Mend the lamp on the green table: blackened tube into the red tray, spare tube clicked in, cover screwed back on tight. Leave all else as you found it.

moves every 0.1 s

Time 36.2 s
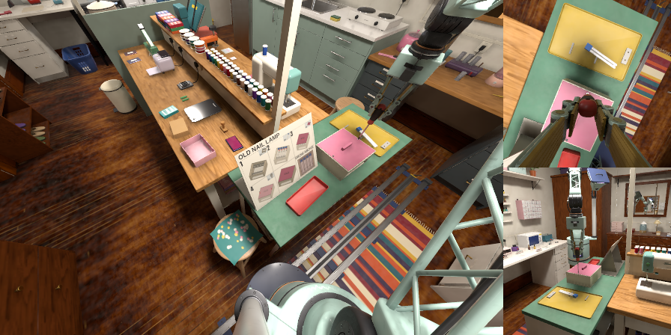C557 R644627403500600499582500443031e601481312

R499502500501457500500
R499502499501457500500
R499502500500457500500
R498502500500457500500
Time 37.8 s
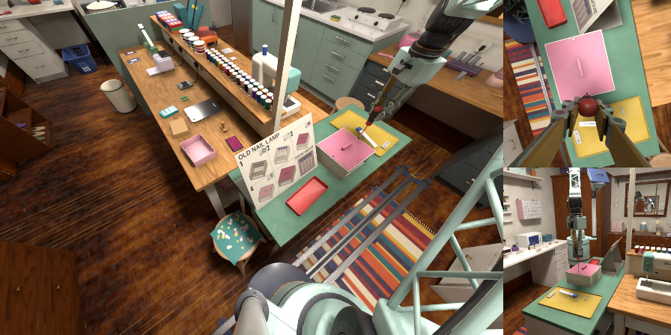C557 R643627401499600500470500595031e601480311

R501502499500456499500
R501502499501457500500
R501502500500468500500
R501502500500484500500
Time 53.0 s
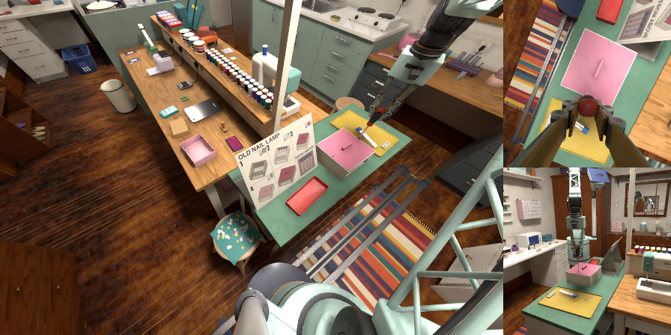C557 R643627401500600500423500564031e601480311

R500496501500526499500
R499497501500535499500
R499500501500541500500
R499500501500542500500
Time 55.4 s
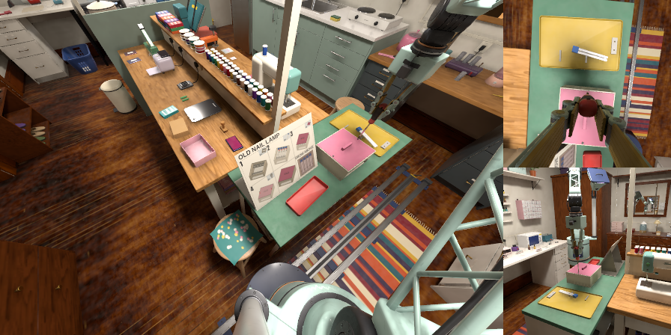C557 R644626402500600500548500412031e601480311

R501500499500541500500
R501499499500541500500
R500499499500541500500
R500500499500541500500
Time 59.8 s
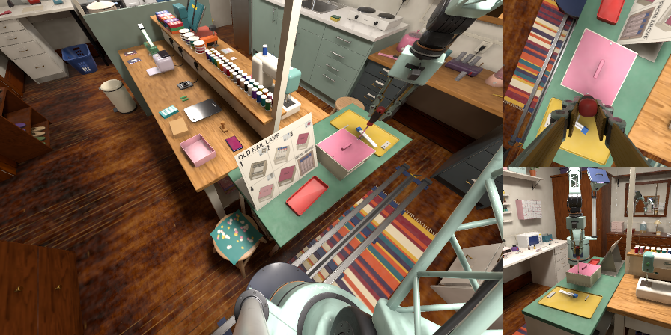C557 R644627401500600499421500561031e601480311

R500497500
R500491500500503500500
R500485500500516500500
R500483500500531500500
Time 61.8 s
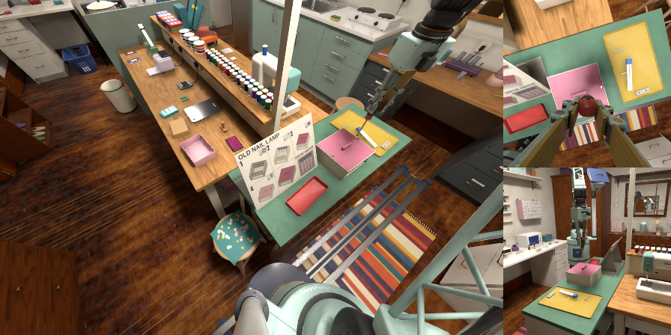C557 R630613393500600500599500511031e591468299

R487500491499539501500
R487500491499539500500
R488500491499538500500
R488499490500538500500
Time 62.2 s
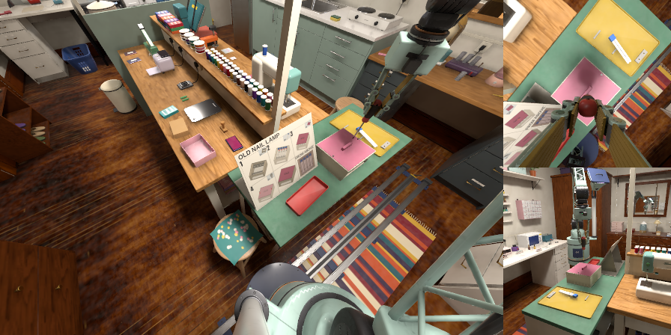C557 R625613389500600500590500456031e588465297

R488499490500538501500
R487499490500538501500
R487500491499538501500
R487500490499539500500
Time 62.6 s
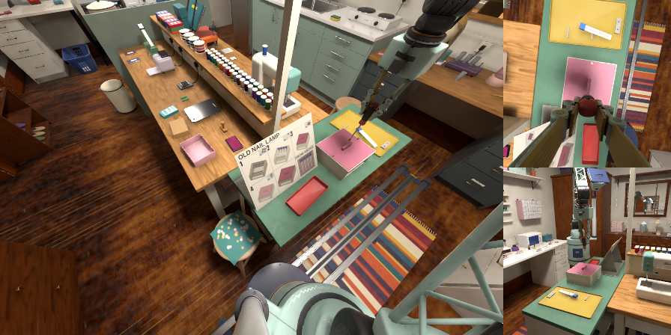C557 R620613385500600500553500415031e585463293

R487500490499539500500
R487499490500538500500
R487499490500538501500
R487500490500538501500
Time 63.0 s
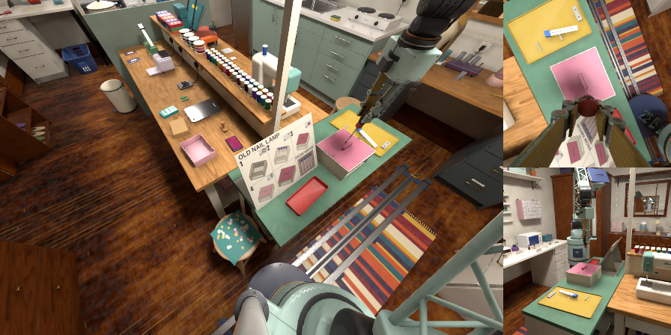C557 R614613381500600500499500400031e582460290

R487500490499538501500
R487500490499538500500
R487499490499538500500
R486500490500538500500
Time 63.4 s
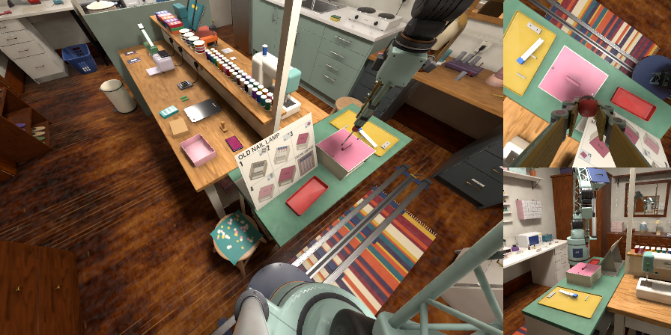C557 R609613376500600500446500416031e579458287

R488502491500538501500
R490505491499538501500
R493507493499539501500
R494509495499538500500
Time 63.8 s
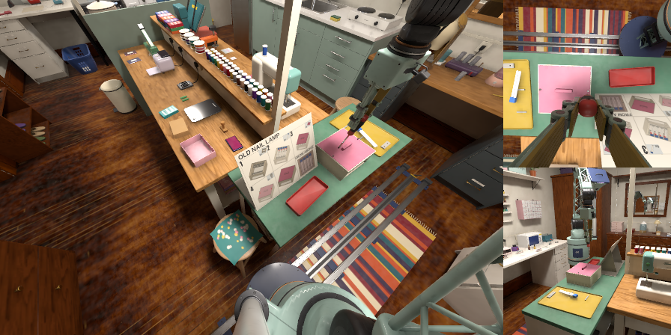C557 R604615373500600500409500458031e577457285

R496510496500533500500
R498510498500528500500
R499507498500520500500
R499505499500513500500
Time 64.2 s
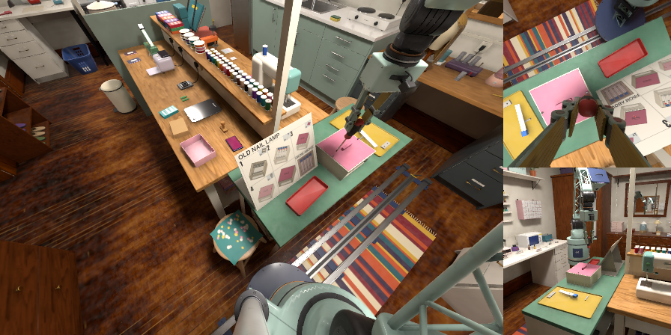C557 R603619372500600499400500498031e577457286

R499503499500508500500
R500502500500505500500
hold
hold
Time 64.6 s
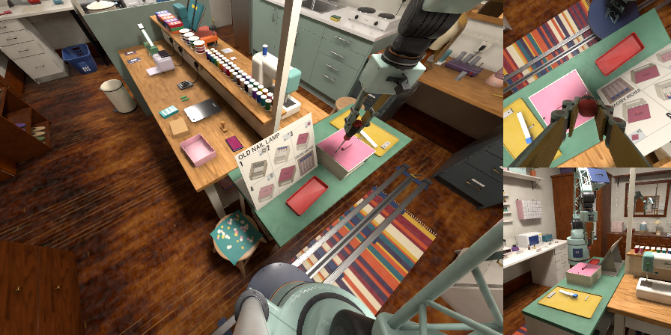C557 R603620372500600499400500506031e577458287

hold
R501508502
R502515503
R502518503
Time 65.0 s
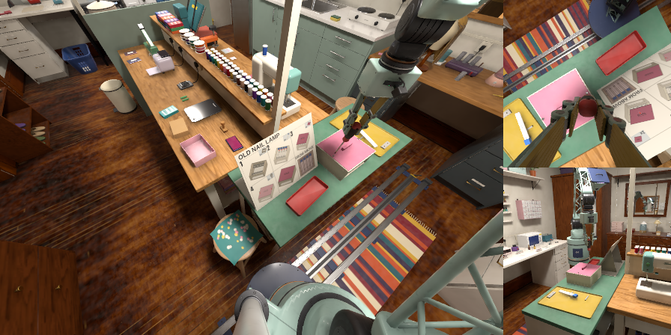C557 R604624372499600499400500506031e578459289

R501512500
R500508500
R500506500
R500505500
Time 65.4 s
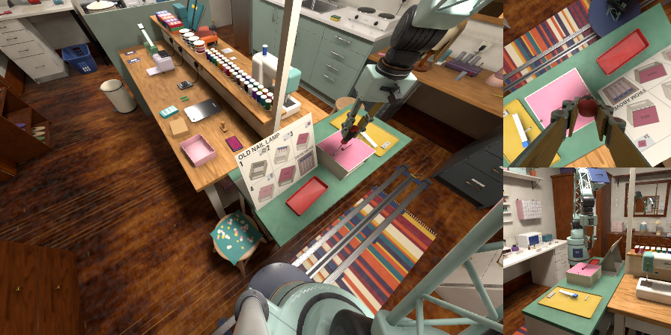C557 R604628372500600499400500506031e579461292

R500504500501498500500
R500503500501483500500
R501503501501467500500
R501503501500459500500
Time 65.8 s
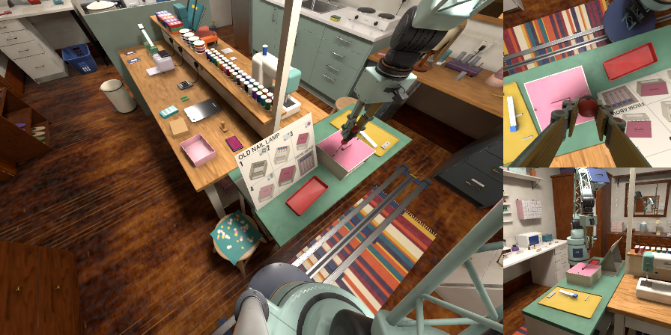C557 R604628373500600500403500475031e579461292

R501503501500458500500
R501503501501457500500
R501502501501457500500
R501502501500457500500
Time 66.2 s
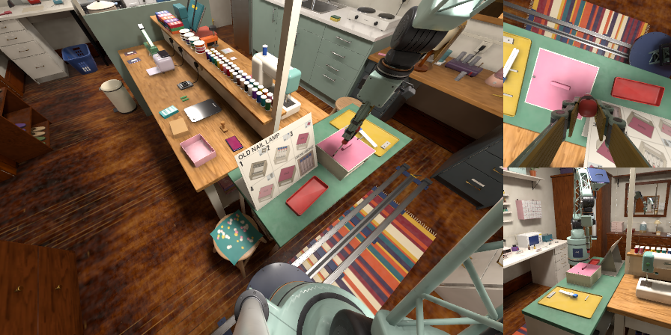C557 R604628373500600500436500423031e579461292

R500502502500457500500
R500502501500458500500
R500502501501457500500
R500502501501457500500
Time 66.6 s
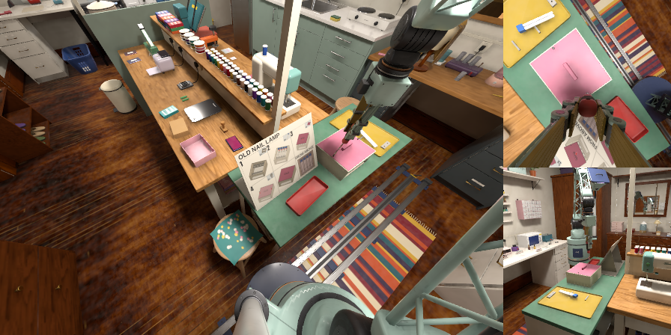C557 R604628373500600500493500400031e579461293

R500502502500458500500
R500502502500458500500
R499502501500457500500
R499502500501457500500
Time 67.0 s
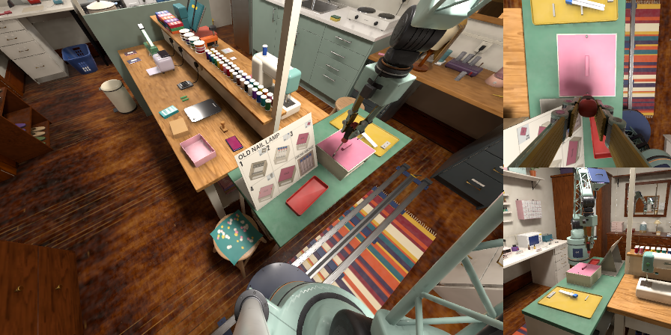C557 R604628374499600499552500414031e579462293

R499502500501457499500
R499502501500457500500
R499502501500458500500
R499502501500458500500
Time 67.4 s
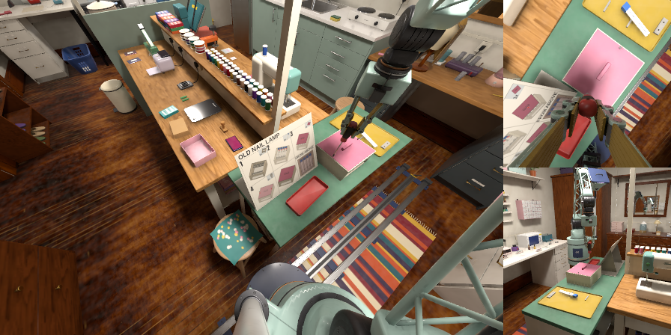C557 R604628374500600499592500460031e579462293

R498502500500457500500
R498502499501457500500
R499502499500457500500
R499502499500457500500
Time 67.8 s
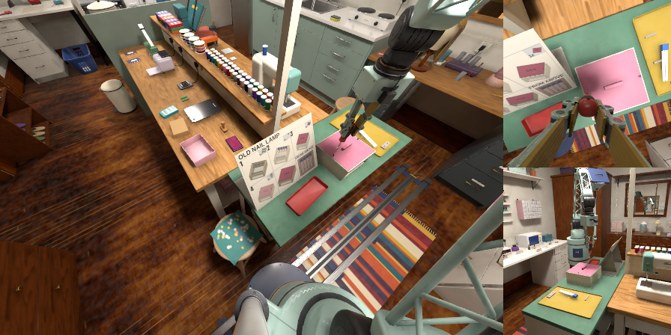C557 R603628374500600500598500522031e579461293

R499502500500457500500
R499502499500458500500
R500502499500458500500
R500502499500457499500
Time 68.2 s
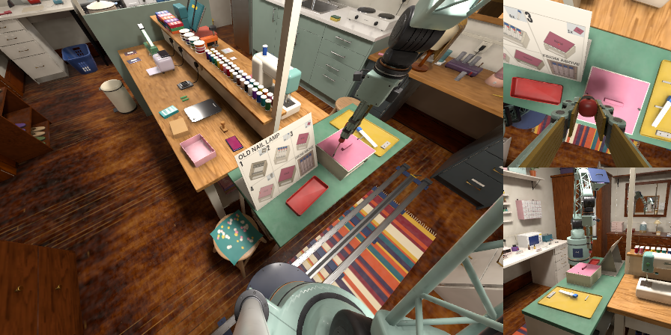C557 R603628374499600500567500574031e579461293

R500502499500457499500
R500502499500457499500
R501502499500457499500
R501502499500458499500
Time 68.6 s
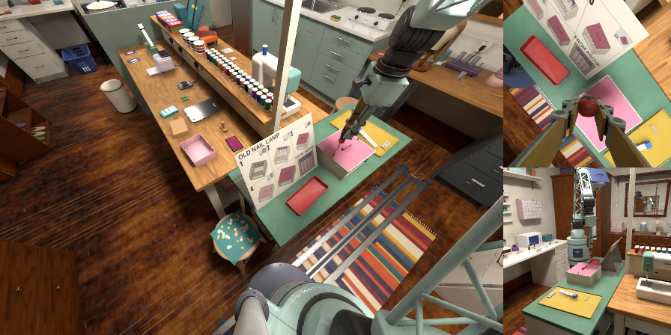C557 R603628373499600500511500599031e579461293

R501502499500458499500
R501502499500457499500
R501502499500457499500
R501502499501457499500
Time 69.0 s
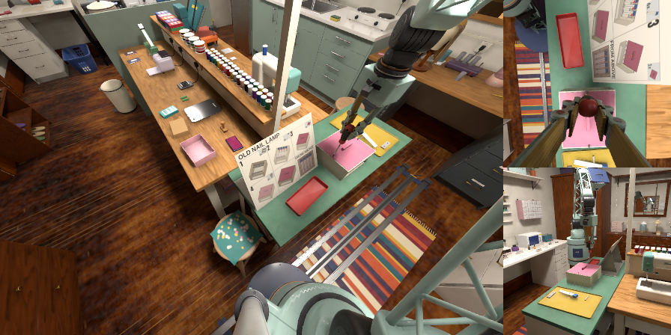C557 R603628373499600499451500587031e579461292

R501502500501458499500
R502502500501458499500
R501502501500467500500
R501502500500483500500
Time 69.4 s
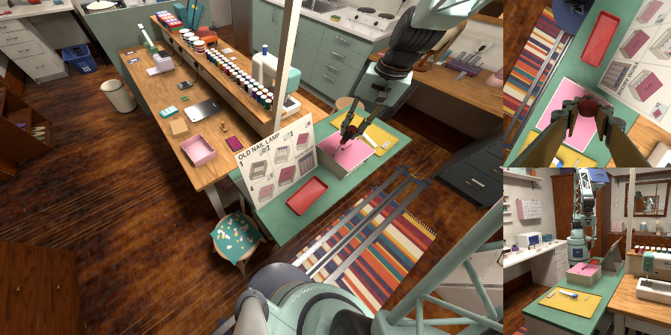C557 R603628373499600499414500551031e579461292

hold
hold
R500499500501507500500
R500496501500515500500
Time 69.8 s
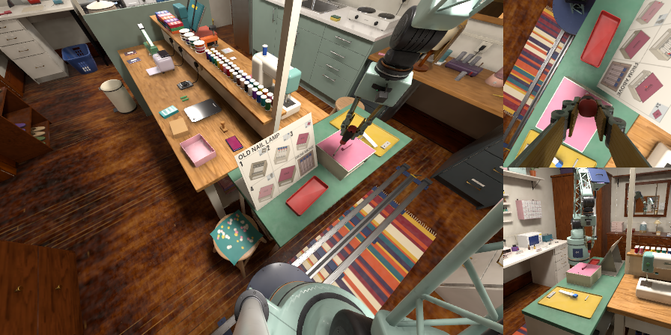C557 R603628372499600500417500556031e579461292

R499495501500526499500
R499497501500536499500
R499500501500541500500
R499500501500541500500
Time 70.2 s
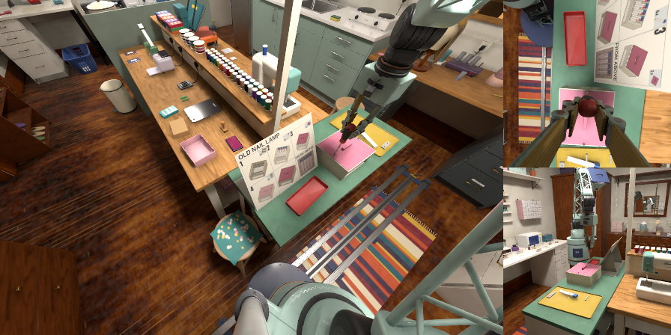C557 R603627373500600500456500590031e578460291

R499500501500541500500
R499500501500541500500
R500500501500541500500
R500500501500540500500
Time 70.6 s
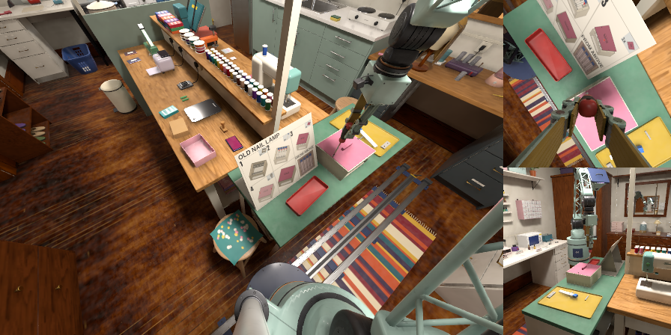C557 R603627373500600500514500599031e578460292

R500499501500541500500
R501500501500541500500
R501500501500541500500
R501500501500541500500
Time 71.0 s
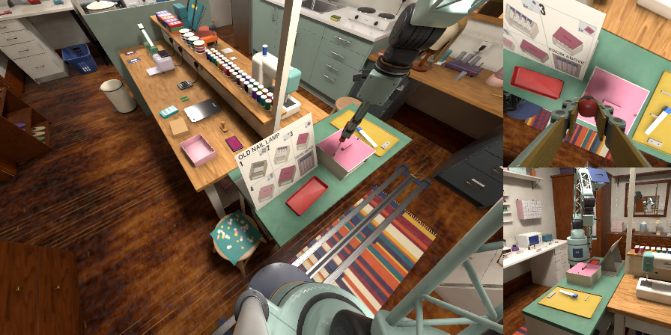C557 R603627374500600500568500574031e578461292

R500499501500541500500
R500499501500541500500
R501500501500541500500
R501500501500541500500
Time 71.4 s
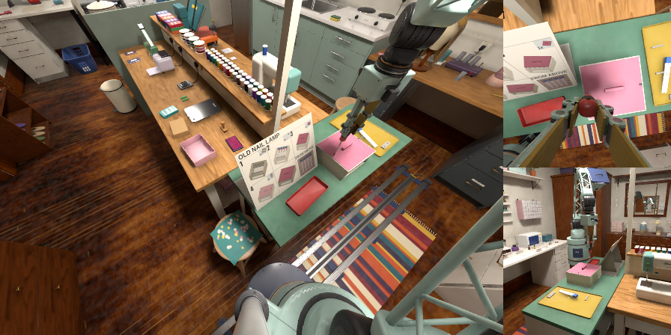C557 R603627374500600500598500522031e578461292

R501500500500541500500
R501500500500541500500
R501500500500541500500
R501500500500541500500
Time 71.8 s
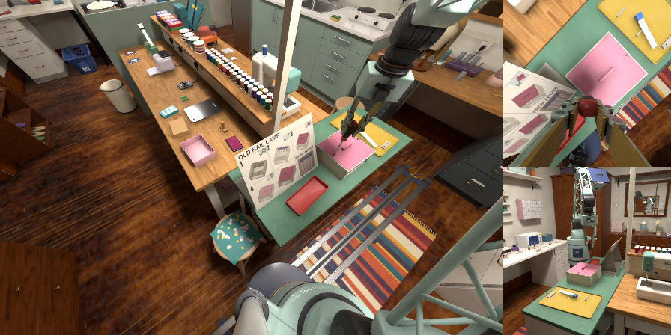C557 R604627374500600500593500463031e579461292

R501499499500541500500
R501500499500541500500
R501500499500542500500
R501500499500541500500
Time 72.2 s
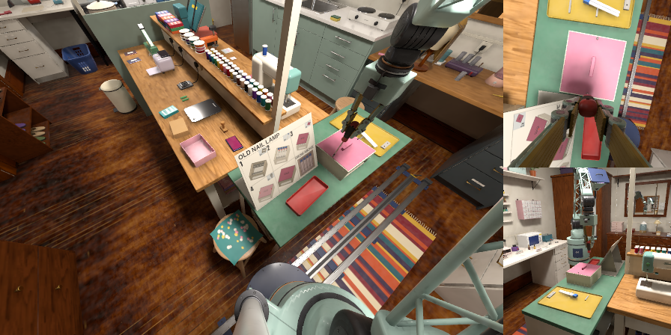C557 R604627374500600500555500416031e579461292

R501499499500541500500
R501499499500541500500
R500500499500542500500
R500500499500541500500
